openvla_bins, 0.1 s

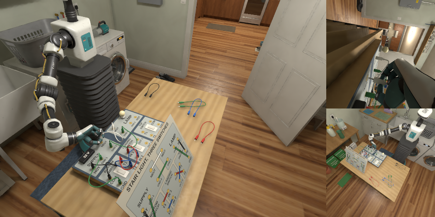R -309 159 935, 87 41 28, 15 -76 64, 0, tips 17 36 105, 18 56 108, 6 45 63, -10 43 55, -22 42 51. Base. Camera 830, 3 -74 -67

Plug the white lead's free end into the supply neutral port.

129 129 128 128 128 128 1 128 128 128 128 128 128 128 128 128 128 128 128 128 128 128 128 128 128
